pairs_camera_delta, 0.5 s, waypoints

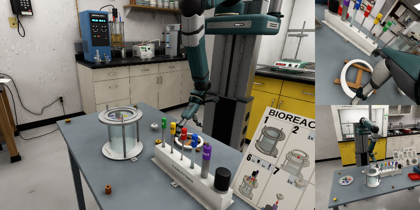R 150 128 862, 8 97 22, -80 19 -58, 96, tips 15 -35 108, 21 129 108, 4 129 109. Base. Camera 478, 1 -94 -35

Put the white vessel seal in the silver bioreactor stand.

position x=+0 y=+42 z=+17 rotation rx=+0.0 ry=+0.1 rz=+0.2 thumb thumb_x=+0 thumb_y=+1 thumb_z=+1 index index_x=+0 index_y=+0 index_z=+0 middle middle_x=+0 middle_y=-1 middle_z=+0
